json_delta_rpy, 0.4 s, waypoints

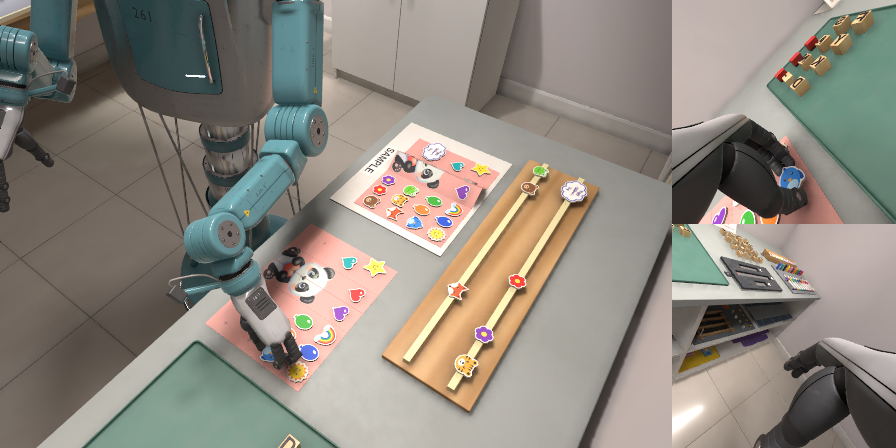R 457 -121 171, 0 0 -100, 100 0 0, 96, tips 15 -12 123, 21 106 124, 4 106 125. L 549 368 17, 0 0 -100, -36 -93 0, 27, tips 15 -24 125, 21 -66 126, 4 -67 125. Base. Camera 915 604 781, -65 -22 -73, -32 95 0

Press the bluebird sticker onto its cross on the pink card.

{"right": {"position": {"x": 0.2, "y": 0.0, "z": -0.1}}, "left": {"position": {"x": -1.3, "y": -2.6, "z": 7.5}, "grip": 0.35, "thumb": {"thumb_x": -0.1, "thumb_y": 4.1, "thumb_z": 0.0}, "index": {"index_x": 0.0, "index_y": -3.8, "index_z": -0.1}, "middle": {"middle_x": 0.0, "middle_y": -3.2, "middle_z": 0.0}}, "base": {"forward": 0.1, "left": 0.0, "turn_left": 0.0}}
